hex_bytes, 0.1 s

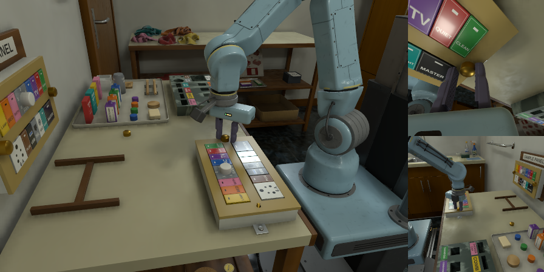R 51 337 620, 0 100 0, -88 0 47, 28. Camera 388, 1 48 87, 100 -2 0

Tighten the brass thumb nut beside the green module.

7F78077F48008007FF80C
